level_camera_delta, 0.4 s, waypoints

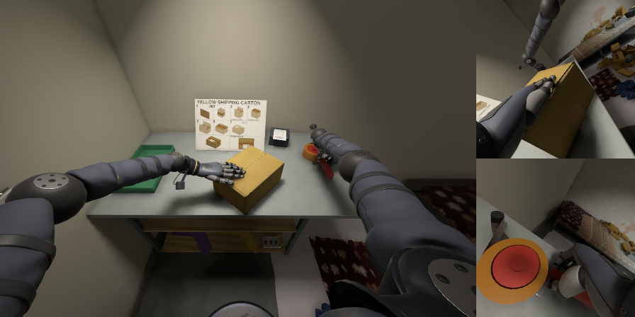R 465 585 648, -1 99 14, 100 0 7, 16, tips 16 30 124, 21 61 125, 4 61 124, -12 59 122, -28 58 109. L -66 535 434, 33 94 5, -93 34 -16, 31, tips 56 -104 74, 27 -144 97, 4 -154 101, -18 -145 98, -40 -123 85. Base. Head -19 41. Camera 1397, 0 66 75, 100 0 0

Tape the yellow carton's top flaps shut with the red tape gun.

R500501501500500500485t503535483i499481492m500492497r500496498l500498499 L500507499499501504485t500500500i499500500m502508509r501502503l500500500 B500500500
